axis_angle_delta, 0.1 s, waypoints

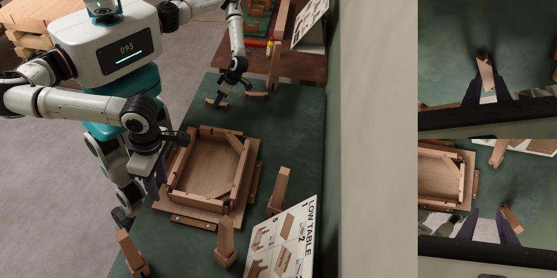R 556 -213 1092, 0 0 -100, 51 -86 0, 44. L 182 365 799, -37 -17 -91, 42 -91 0, 27. Base. Camera 989 -424 1765, -50 46 -73, 69 72 -3

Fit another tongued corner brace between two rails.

right position: 0.0 0.0 0.0; rotation: -0.34 0.94 0.01 0.6
left position: 0.1 -0.1 0.5; rotation: 0.68 -0.51 -0.53 0.4; gripper: 0.0
base: 0.0 0.0 0.0
